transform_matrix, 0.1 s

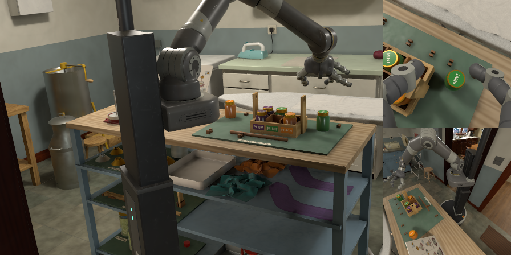R 714 120 232, 39 59 -71, 84 -54 2, 62, tips 0 -44 176, 30 125 157, 0 41 178, -30 125 157. Base. Camera -437 -1302 645, 35 88 -31, 92 -40 -8
matrix: 0.374 0.841 0.392 0.714 0.604 -0.541 0.585 0.120 0.704 0.018 -0.710 0.232; gripper: 0.062; thumb: 0.000 -0.044 0.176; index: 0.030 0.125 0.157; middle: 0.000 0.041 0.178; ring: -0.030 0.125 0.157
base: 0.000 0.000 0.000

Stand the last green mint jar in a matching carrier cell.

matrix: 0.286 0.908 0.308 0.731 0.646 -0.420 0.637 0.097 0.708 0.017 -0.706 0.197; index: 0.030 0.124 0.158; ring: -0.030 0.124 0.157
